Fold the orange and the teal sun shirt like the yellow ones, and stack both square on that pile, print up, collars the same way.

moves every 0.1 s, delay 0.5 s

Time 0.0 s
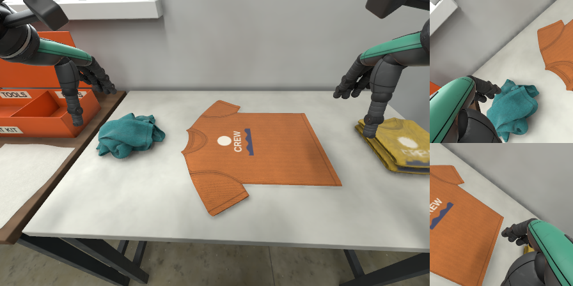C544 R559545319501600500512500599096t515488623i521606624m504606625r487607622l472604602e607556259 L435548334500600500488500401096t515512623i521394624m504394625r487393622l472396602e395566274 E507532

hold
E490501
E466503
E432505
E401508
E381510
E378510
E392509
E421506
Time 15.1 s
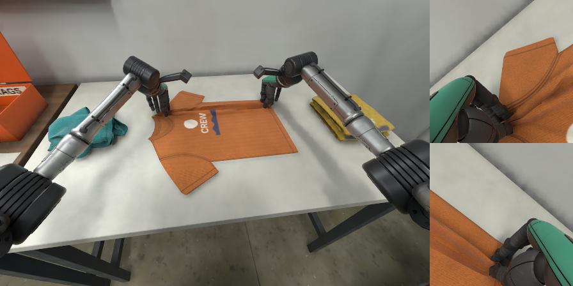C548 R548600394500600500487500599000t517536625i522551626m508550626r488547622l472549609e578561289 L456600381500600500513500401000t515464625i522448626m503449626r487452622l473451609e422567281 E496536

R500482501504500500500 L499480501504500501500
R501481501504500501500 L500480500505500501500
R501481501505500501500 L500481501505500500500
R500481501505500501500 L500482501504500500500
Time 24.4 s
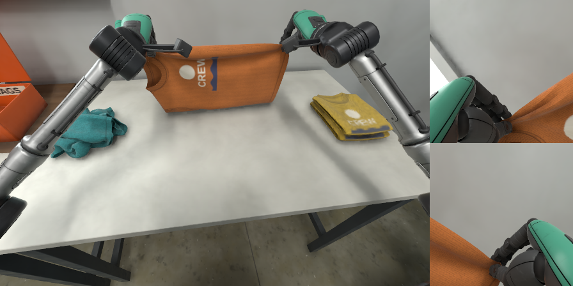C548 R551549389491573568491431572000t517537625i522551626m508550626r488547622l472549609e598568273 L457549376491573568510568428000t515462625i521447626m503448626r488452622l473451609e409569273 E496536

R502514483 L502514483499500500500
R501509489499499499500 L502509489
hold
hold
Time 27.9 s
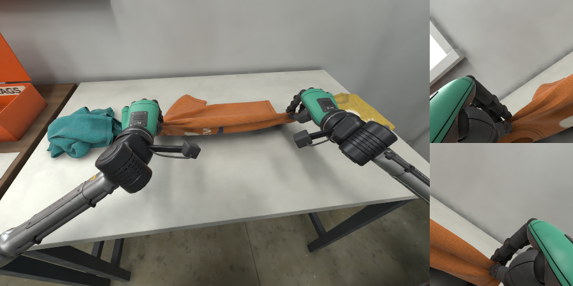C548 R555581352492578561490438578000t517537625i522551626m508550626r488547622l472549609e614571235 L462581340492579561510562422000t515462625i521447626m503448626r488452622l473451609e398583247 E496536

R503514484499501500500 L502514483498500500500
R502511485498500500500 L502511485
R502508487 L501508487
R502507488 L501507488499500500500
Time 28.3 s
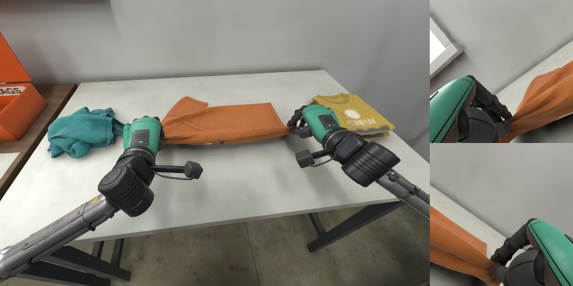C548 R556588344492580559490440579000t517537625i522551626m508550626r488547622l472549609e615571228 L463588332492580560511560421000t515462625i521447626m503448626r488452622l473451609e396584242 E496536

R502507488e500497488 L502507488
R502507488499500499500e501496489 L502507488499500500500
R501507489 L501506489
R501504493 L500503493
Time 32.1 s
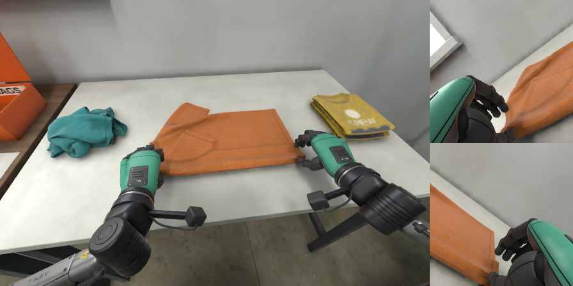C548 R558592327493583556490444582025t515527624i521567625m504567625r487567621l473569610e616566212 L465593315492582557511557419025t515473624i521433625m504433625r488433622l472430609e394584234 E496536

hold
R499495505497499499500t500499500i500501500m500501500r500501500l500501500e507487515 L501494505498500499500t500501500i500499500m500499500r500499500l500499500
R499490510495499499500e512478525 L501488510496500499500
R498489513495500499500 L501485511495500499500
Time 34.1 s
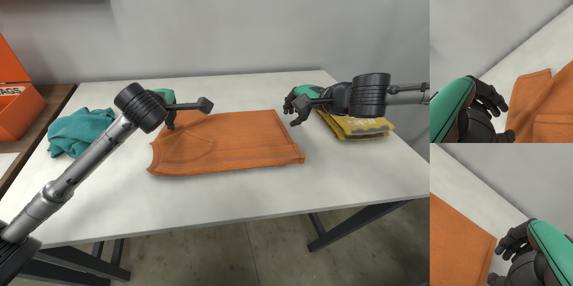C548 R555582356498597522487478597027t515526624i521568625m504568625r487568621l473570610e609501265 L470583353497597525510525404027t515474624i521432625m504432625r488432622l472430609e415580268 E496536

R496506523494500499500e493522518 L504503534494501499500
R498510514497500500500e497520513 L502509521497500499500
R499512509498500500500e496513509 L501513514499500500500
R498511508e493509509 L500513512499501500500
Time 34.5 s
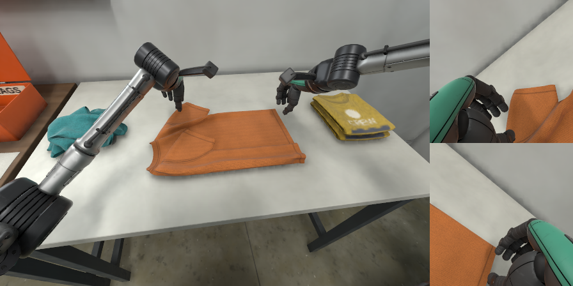C548 R553582370499599511487489598027t515526624i521568625m504568625r487568621l473570610e597499276 L473582373498599512510512401027t515474624i521432625m504432625r488432622l472430609e427570281 E496536

R498512508499500500500e492508509 L501513512499501500500
R498514509498500500500e492511510 L501514512499501500500
R498513510498500500500 L502512512499501500500
R498514508498500499500 L501514511498501500500
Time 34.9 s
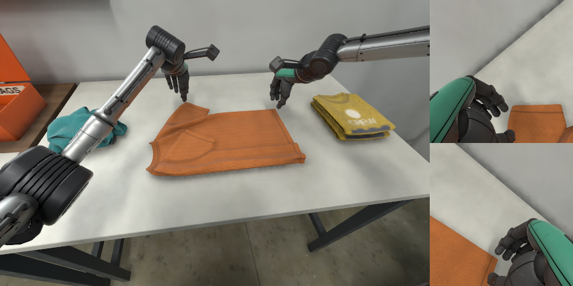C548 R552586377500600504486496599027t515526624i521568625m504568625r487568621l473570610e594507283 L474586384500600504509504400027t515474624i521432625m504432625r488432622l472430609e435562286 E496536

R499507505 L501507508
R500503502
R500500500500501500500
R500499499
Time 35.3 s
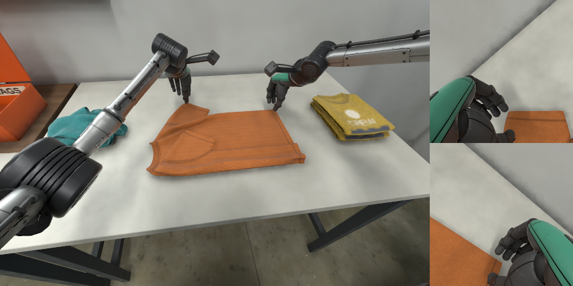C548 R551592381500600501486499599027t515526624i521568625m504568625r487568621l473570610e591511287 L475592389500600501507501400027t515474624i521432625m504432625r488432622l472430609e440559288 E496536

R500499499500500500500
hold
R500500500 L500500500
R501502499 L500503499
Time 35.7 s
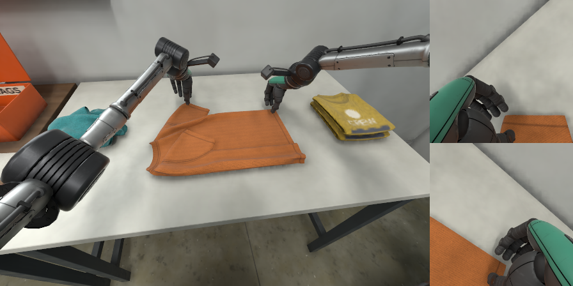C548 R551594383501600500487500599027t515526624i521568625m504568625r487568621l473570610e589513289 L475594391500600500506500400027t515474624i521432625m504432625r488432622l472430609e442557289 E496536

R501505499 L500506497
R501508498 L500508496
R501508498 L500508496
R501507498500500501500 L500508496
R501507498 L500508496
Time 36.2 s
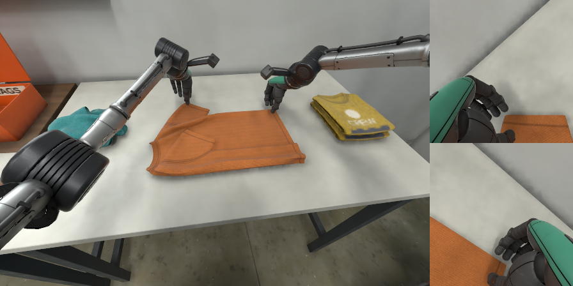C548 R551594382500600500487500599027t515526624i521568625m504568625r487568621l473570610e589513289 L475594391500600500506500400027t515474624i521432625m504432625r488432622l472430609e442557289 E496536

R501505499
L500502499
hold
hold
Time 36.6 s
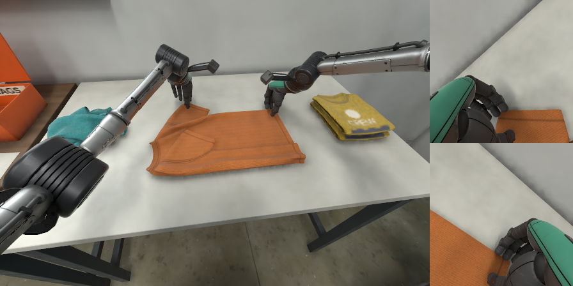C548 R552598382500600500487500599027t515526624i521568625m504568625r487568621l473570610e589514289 L475598389500600500506500400027t515474624i521432625m504432625r488432622l472430609e441560288 E496536

L500499500
hold
R500501500 L500500500
R500502500 L500502500
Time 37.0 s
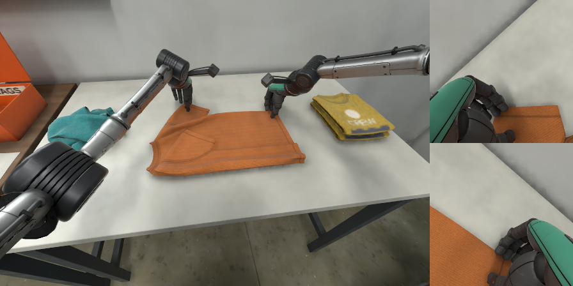C548 R552599382500600500487500599027t515526624i521568625m504568625r487568621l473570610e589515289 L475600388500600500506500400027t515474624i521432625m504432625r488432622l472430609e441561287 E496536

Rm500501501 L500504500
R500503499 L500504500
L500503500
L500504500
R500504500 L500504500499500500500
Rm501501500 L500504500
L500505500
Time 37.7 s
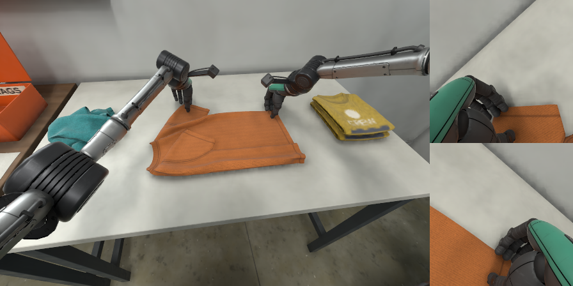C548 R552599382500600500487500599027t515526624i521568625m504568625r487568621l473570610e589515289 L475601389500600500506500400027t515474624i521432625m504432625r488432622l472430609e441562287 E496536

hold
Rm500501501
hold
Rt500499500 L500504500
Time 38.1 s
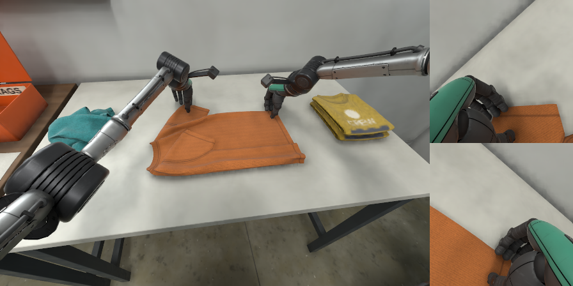C548 R552599382500600500487500599027t515526624i521568625m504568625r487568621l473570610e589515289 L475601389500600500506500400027t515474624i521432625m504432625r488432622l472430609e441562288 E496536

Lt500500501m499500501
Li499500500
hold
Rm499502501
Rt500500501m499500501r500499500l500498500 Lt501497500i500501500m500503500r500502500l500502500
Rt500504500i500496500m500496500r500495500l500495500 Lt501493499i501504500m501506499r500505500l500505500
R501504500m500495500
Rt501506500m500495500r500495500l500494500 Lt500494500i500504500m500505500r500505500l500506500
Ri500496500m500495500r500495500l500494500 Lt500496500i500504500m500504500r500505500l500506500
Rt500505500i500496500m500496500r500495500l500494500 Lt500496500i500504500m500504500r500505500l500506500
Rt500505500i500496500m500495500r500495500l500494500 Lt500495500i500504500m500505500r500505500l500506500
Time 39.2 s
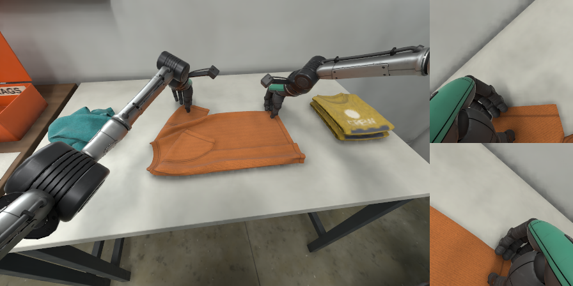C548 R552599382500600500487500599027t514526624i521568625m504567625r487568621l472569610e589515289 L475601389500600500506500400025t515473625i520433625m503434626r488433622l472430609e441562288 E496536

Rt500506499i500496500m500496500r500495500l500494500 L500505500t500495500i500504500m500504500r500505500l500506500
Ri500496500m500496500r500495500l500494500 Lt500495500i500504500m500505500r500505500l500506500
Rt500506500i500496500m500495500r500495500l500494500 Lt500494499i500504500m500505500r500505500l500506500
Rt500504500i500496500r500495500l500494500 Lt500494499i500504500m500505500r500505500l501506500
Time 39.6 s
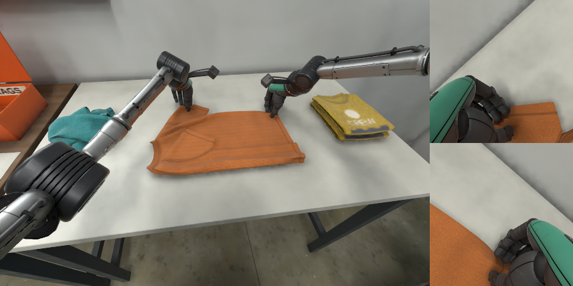C548 R552599382500600500487500599016t515530625i521563625m504561625r487561622l472562610e589515289 L475601389500600500506500400013t515467625i521438625m504440625r488439622l472438610e441562288 E496536

Rt500504500i500496500m500496500r500495500 Lt500494500i500504500m500505500r500505500l501505500
Rt500506500i500495500m500495500r500495500 Lt500495500i500505500m500505500r500505500
Ri500495500m500495500r500496500 Lt500493500i500505500m500505500r500504500
Rt500501500i500495500m500495500 Lt500498499i500506499
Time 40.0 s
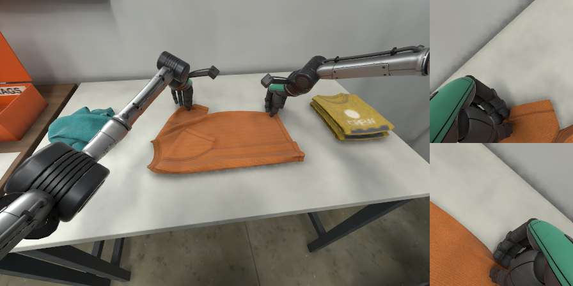C548 R552599382500600500487500599006t515535624i521558625m504556625r487555622l472554610e589515290 L475601389500600500506500400004t515463625i521443625m504445625r488445622l472445610e441562288 E496536

Rt500501499i500493499 Lt500496498i500506498m500502499
Rt501510497i500495498m500497498 Lt502481494i499511496m501506497
Rt502526491i499489495m501494496 Lt503466487i498517493m501510495
Rt504539482i498484492m501491494 Lt506455477i497524489m501513493
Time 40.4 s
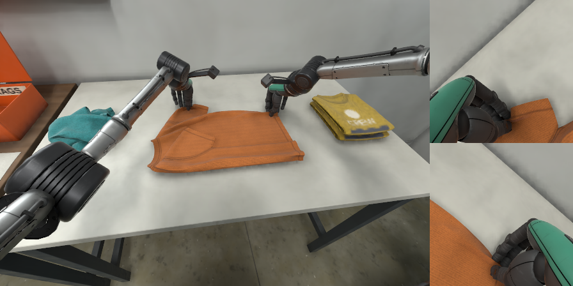C548 R552599382500600500487500599000t515538625i521554626m504551626r487549622l472549610e589515290 L475601389500600500506500400000t515460626i521446626m504449626r488451622l473451610e441562288 E496536

Rt505543477i498481490m501489494
Rt505542477
Rt505540478
Ri497478489
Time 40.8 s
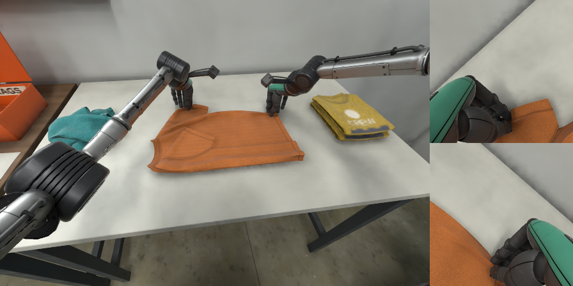C548 R552599382500600500487500599000t515536626i521550625m504549626r487547622l472549610e589515289 L475600389500600500506500400000t515460626i522447626m504451626r488453622l473451610e441562288 E496536

Lt506462479
hold
hold
R500502501501500500500 L499502501500500500500
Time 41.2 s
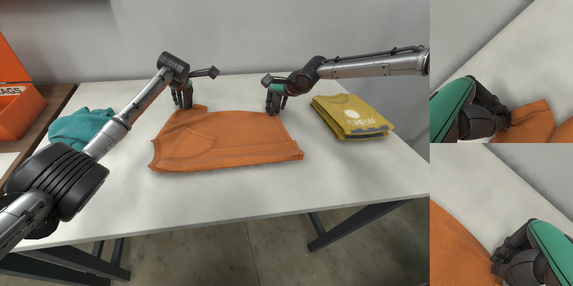C548 R552599382500600500487500599000t515541625i521552626m502548624r487547622l472549610e589515290 L475601389500600500506500400000t514454625i522448626m505453625r488453622l473451610e441562288 E496536

R500500501502500500500 L500499500501500500500
R500497500502500500500 L500496500502500500500
R501495499502500500500 L500494499502500500500
R501494499503501500500 L500493499502500500500
R500494499503501500500 L500492498503500500500
R500495499505500500500 L500489495505500500500
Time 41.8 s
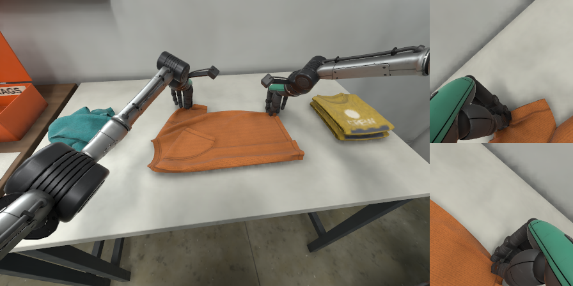C548 R552599382500600501487499599000t515541625i522553626m502548625r487547622l472549610e589514289 L475600389500600501506501400000t514453624i523447626m505453625r488453622l473451610e440562287 E496536

R501495497507500501500e511500493 L501485492507500501500
R501495496508500501500e514501492 L501483490508500501500
R500495496508500502500e512501492 L502483489508499500500
R500496496508500502500e513504492 L501484489508499500500
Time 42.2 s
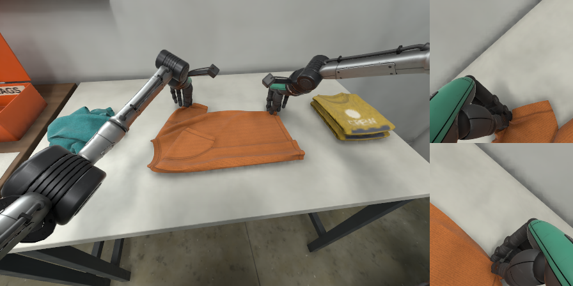C548 R552597381500600505487495599000t515542625i522553626m502548625r487547622l472549610e590512287 L475598388500600504506504400000t514453624i523447626m505453625r488453622l473451610e439563286 E496536

R500496496509500501500e514509491 L501484490508499501500
R500497495508500501500 L501488488508499501500
R501496495507500501500 L502490486507500501500
R501498495507500501500 L502494485506500501500
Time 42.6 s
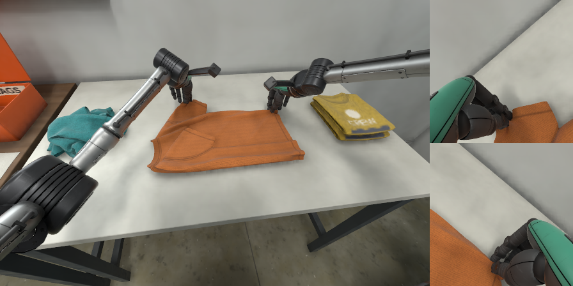C548 R552595381499599515487485598000t515542625i522553626m502548625r487547622l472549610e595512284 L475591385499599515506515401000t514453624i523447626m505453625r488453622l473451610e433568283 E496536

R501497495507500501500e511508492 L502493485507499500500
R501498495507500501500e509506493 L502493485507499500500
R501498495507500501500e509508493 L501493485506500501500
R501498494507500501500m503490495e509510493 L501493486506500501500
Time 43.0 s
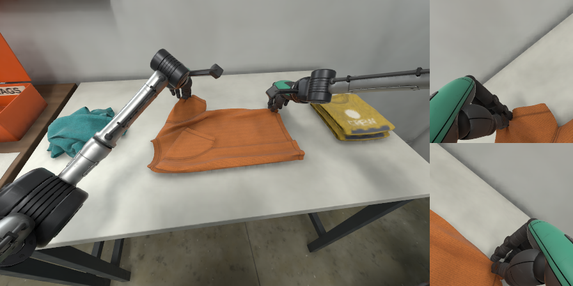C548 R552594379497596526488473596000t515542625i522553626m502548625r487547622l472549610e601516281 L476585381498596527508527404000t514453624i523447626m505453625r488453622l473451610e428572279 E496536

R501498494507500501500e508507493 L502493485507499500500
R501499494507500501500e507508494 L503498483506499500500
R500500494506500501500e506508495 L502502482505499501500t501503501i499500500m499500500r500498500l500499500
R501501494506500501500e506506494 L502504481505499501500t501506501i499499500m499498500r500496500l500496500
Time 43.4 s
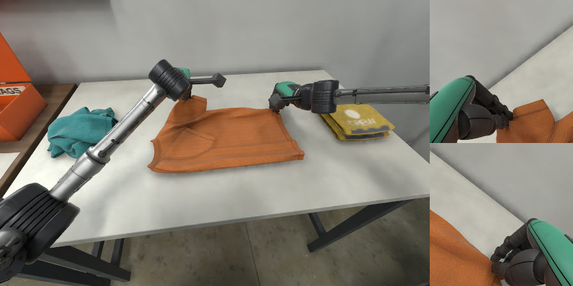C548 R552592377496593536488463592000t515542625i522553626m502548625r487547622l472549610e606519277 L477581374497593537508537407000t515451624i522451625m505452626r488453622l473451610e425576275 E496536

R501502493506500501500e505506495 L503505481506500501500
R502500493506500501500e504503495 L503504481506500501500
R501502492505500501500e505506495 L502505480505499501500
R501499494506500501500e504505496 L502503481506499500500m500499500
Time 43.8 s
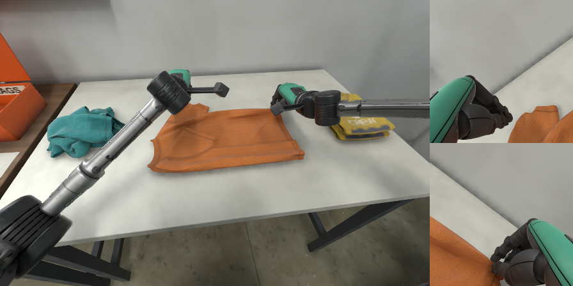C548 R553591375495589546489454588000t515542625i522553626m502548625r487547622l472549610e609522274 L477579368496589546509546412000t514451624i522451625m505452626r488453622l473451610e421580271 E496536

R501503494505500501500e503505497 L502507481505499500500t502501500i499501500
R501501495505500501500e502502497 L503506483505499501500t502500500
R501502493505500501500e501502498 L503510483505499501500t502494498i499504498m500501499
R501505493505500501500e501503499 L503513483504500500500t503488495i499509496m500503498
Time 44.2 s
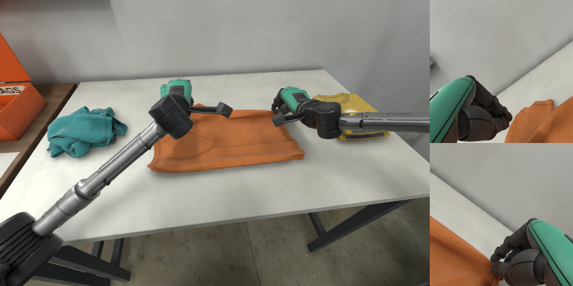C548 R553592373494584553489446584000t515542625i522553626m502548625r487547622l472549610e611525272 L479581360494584553509554416000t513454624i522450626m504451625r488449622l473447610e418584265 E496536

R501504494505500501500e501503500 L502513485504500500500t503486494i499510496
R500504494504500500500e501504499 L502513485504499501500t504482491i498513494m501505497
R501503495504500500500e501502499 L502513485504499501500t504481491i498514494
R501500495503500501500t505538479e499497501 L502509487m501506497
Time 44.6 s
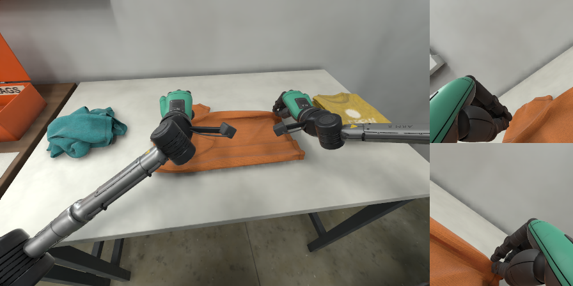C548 R553593371493580560490440579000t515542625i522553626m502548625r487547622l472549610e612526271 L480584352493580560509560421000t514454623i521448626m504451625r488449622l473447610e416588259 E496536

R500504495501500501500e498497503 L501510490501500500500t505479489i498515493m501507496
R500501498501500500500e498497502 L500506493501500500500t503483491i496511495m500506497
R500502497t505538479i496476489e498497502 L500507493501500500500
R500502496501500500500e498497502 L501506492t506480490i500514494m501509496
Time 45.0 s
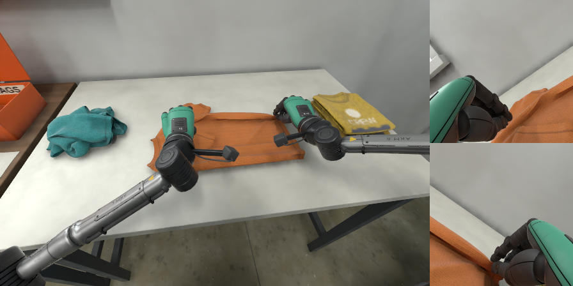C548 R554594368492576565490435575000t515542625i522553626m502548625r487547622l472549610e612527270 L480589345492576565510565425000t513451622i521449625m504450625r488449622l473447610e414590253 E496536

R500502496e498499502 L501507492t505482490i498512494m501508496
Re499498501 L501503496501499500500t504483492i497511495
Rt505539479m503489494 Lt504484492m501507496
R500501500 Lt505483491
